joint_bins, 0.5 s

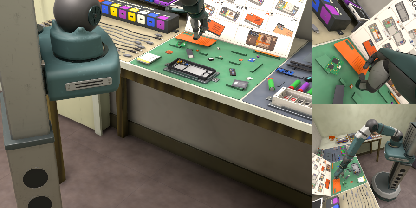R joints -39 58 84 -1 -7, 574 438 40, 8 -3 -100, 70 71 3, 8, tips 17 30 107, 18 62 108, 7 43 74. Torso joints 694. Base. Camera -100 -1131 767, 26 82 -51, 95 -30 0

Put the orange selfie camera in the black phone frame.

131 125 131 141 149 0 129 138 125 130 120 124 127 128 125 128 128 128 128
